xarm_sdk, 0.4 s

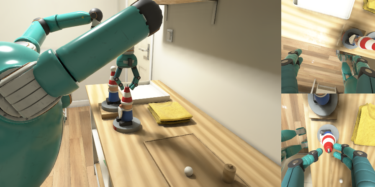R 441 39 204, 1 1 -100, 99 -14 1, 25, tips 0 -22 145, 12 21 146, -12 20 146. L 429 369 259, 0 0 -100, -1 -100 0, 126, tips 0 74 146, 12 -73 147, -12 -73 147. Base. Camera 43 -727 499, 49 80 -35, 86 -51 3
right.set_servo_cartesian([441.0, 38.8, 204.3, 179.6, -0.5, 81.7])
right.set_gripper_position(172)
right.move_thumb(0.0, -21.9, 145.3)
right.move_index(11.5, 21.1, 146.4)
right.move_middle(-11.5, 20.3, 146.0)
left.set_servo_cartesian([428.7, 368.9, 259.4, 180.0, -0.2, -0.4])
left.set_gripper_position(850)
left.move_thumb(0.0, 74.1, 145.5)
left.move_index(11.5, -73.0, 146.7)
left.move_middle(-11.5, -73.0, 146.7)
base.move(0.0, 0.0, 0.0)

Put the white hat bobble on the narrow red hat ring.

right.set_servo_cartesian([438.7, -35.5, 205.0, 179.6, -0.6, 81.7])
right.set_gripper_position(207)
right.move_thumb(0.0, -24.8, 145.3)
right.move_index(11.5, 22.9, 146.4)
right.move_middle(-11.5, 22.7, 146.0)
left.set_servo_cartesian([387.2, 287.9, 228.6, 179.9, -0.7, -6.5])
left.set_gripper_position(800)
left.move_thumb(0.0, 68.6, 145.7)
left.move_index(11.5, -67.7, 146.8)
left.move_middle(-11.5, -67.7, 146.8)
